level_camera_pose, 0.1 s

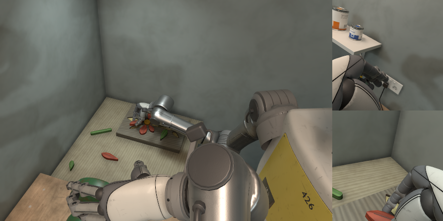R -75 971 923, -37 91 -17, -43 -1 90, 8, tips 16 32 134, 17 65 136, 7 48 68, -11 47 60. L -68 410 251, -43 60 68, 84 0 54, 104, tips 9 10 133, 25 -112 135, 6 -113 135, -11 -113 131. Camera 1039, 6 69 72, 100 -9 0
R481743481463591483457499590008t500500500i500500500m500500500r500500500 L483603313457560568584500554104t500500500i500500500m500500500r500500500

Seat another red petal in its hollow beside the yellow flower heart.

R481743481463591484458499591000t501512497i501489497
